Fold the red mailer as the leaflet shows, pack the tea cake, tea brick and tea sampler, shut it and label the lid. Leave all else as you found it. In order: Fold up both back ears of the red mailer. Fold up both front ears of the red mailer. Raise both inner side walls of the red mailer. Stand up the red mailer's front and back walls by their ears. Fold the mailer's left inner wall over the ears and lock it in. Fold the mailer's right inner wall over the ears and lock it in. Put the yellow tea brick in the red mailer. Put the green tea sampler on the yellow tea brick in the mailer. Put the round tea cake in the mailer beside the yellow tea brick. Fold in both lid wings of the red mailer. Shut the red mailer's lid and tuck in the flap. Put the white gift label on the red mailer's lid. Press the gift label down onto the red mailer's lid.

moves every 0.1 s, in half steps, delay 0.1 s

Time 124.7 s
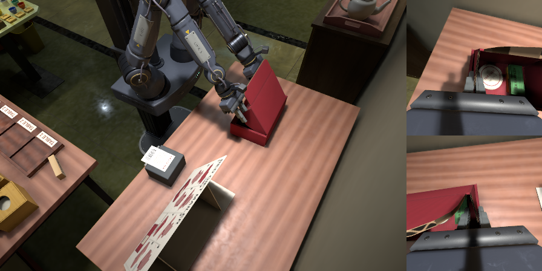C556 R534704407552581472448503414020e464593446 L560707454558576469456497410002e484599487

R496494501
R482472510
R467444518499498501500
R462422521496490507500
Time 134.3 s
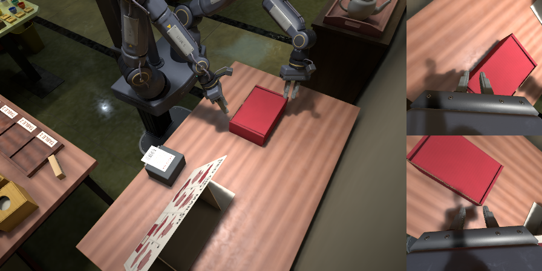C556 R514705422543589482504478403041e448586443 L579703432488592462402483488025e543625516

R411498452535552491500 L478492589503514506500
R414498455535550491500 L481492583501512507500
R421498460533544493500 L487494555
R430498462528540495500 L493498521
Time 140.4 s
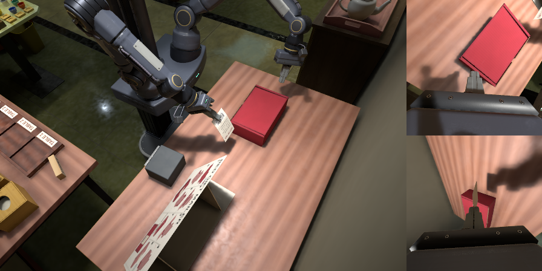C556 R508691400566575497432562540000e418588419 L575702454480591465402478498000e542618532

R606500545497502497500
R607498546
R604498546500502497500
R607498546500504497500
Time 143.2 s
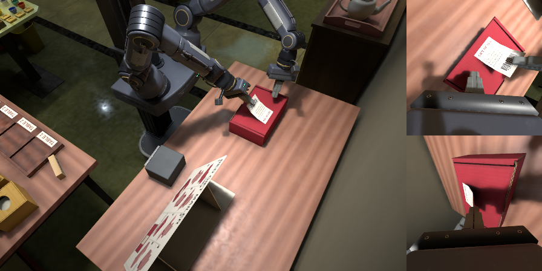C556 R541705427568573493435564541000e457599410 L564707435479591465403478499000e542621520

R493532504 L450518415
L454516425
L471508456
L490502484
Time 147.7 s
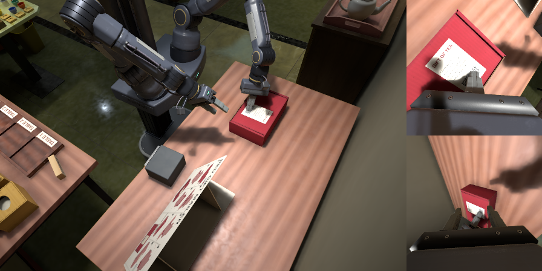C556 R508690406568573493435564541060e415590415 L538715427479591465402478500000e537618512

L512444533e490470541
L518438550500500500540e488468554
L521438553500500500540e485470556
L519440551500500500540e485472554
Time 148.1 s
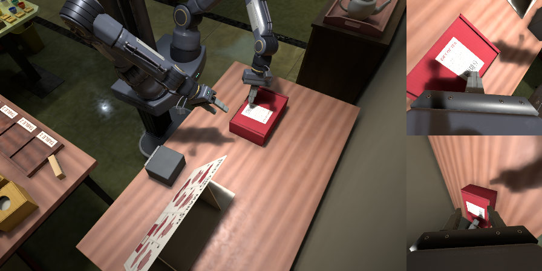C556 R508690406568573493435564541060e415590415 L540705433480591465402478500000e535612520

L521440550500500500540
L515452541500500500540
L505478520500500500537
hold
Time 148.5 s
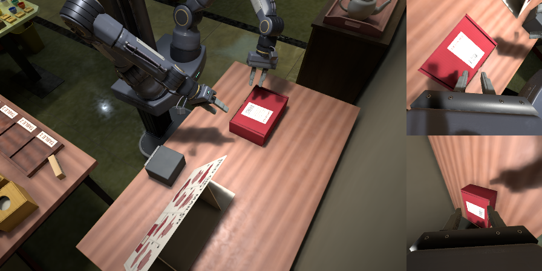C556 R508690406568573493435564541060e415590414 L545693443480591465402478500038e531606530

hold
hold
L499498501
hold
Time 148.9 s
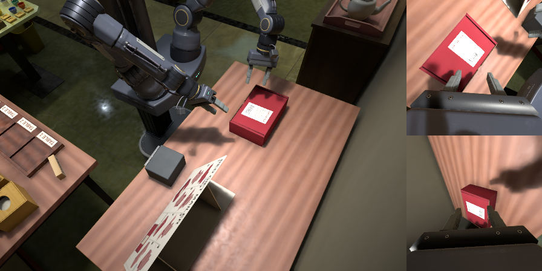C556 R508690406568573493435564541060e415590414 L545693444480591465402478499060e531606531

hold
hold
hold
hold
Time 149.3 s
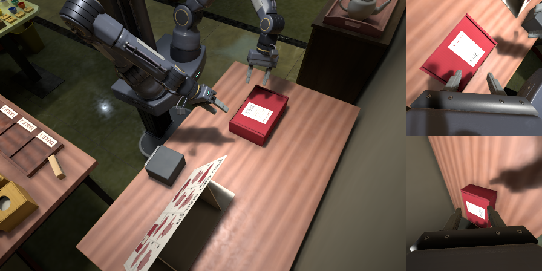C556 R508690406568573493435564541060e415590414 L545692444480591465402478499060e531606531

hold
hold
hold
hold
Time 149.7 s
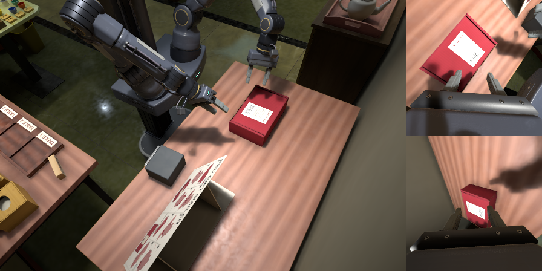C556 R508690406568573493435564541060e415590414 L545692444480591465402478499060e531606531

done
